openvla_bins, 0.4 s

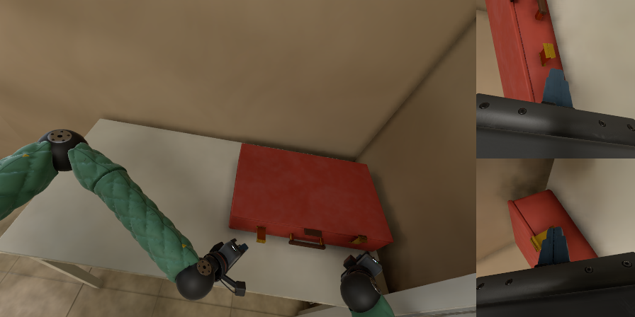R 399 329 702, 50 2 87, -54 79 29, 0. L 16 281 674, 55 2 83, -54 77 34, 0. Base. Camera 799, 12 -64 -76

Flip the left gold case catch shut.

109 127 108 123 123 131 11 149 149 153 128 124 126 3 128 128 128
